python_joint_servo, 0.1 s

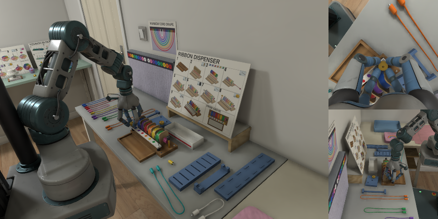R joints -100 65 32 107 0 40 23, 347 389 65, 1 1 -100, 98 21 1, 26, tips 0 -23 157, 23 0 157, 0 22 157, -22 0 157. Torso joints 587. Base. Camera 157 -544 605, 33 82 -46, 91 -41 -9
arm.servo_j([-1.747, 1.133, 0.566, 1.865, -0.006, 0.699, 0.404])
arm.gripper.move(0.026)
arm.move_thumb(0.000, -0.023, 0.157)
arm.move_index(0.023, 0.000, 0.157)
arm.move_middle(0.000, 0.022, 0.157)
arm.move_ring(-0.022, 0.000, 0.157)
torso.move(0.587)
base.move(0.000, 0.000, 0.000)

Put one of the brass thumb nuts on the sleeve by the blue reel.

arm.servo_j([-1.746, 1.135, 0.560, 1.867, -0.007, 0.703, 0.403])
arm.gripper.move(0.028)
arm.move_middle(0.000, 0.024, 0.157)
arm.move_ring(-0.024, 0.000, 0.157)
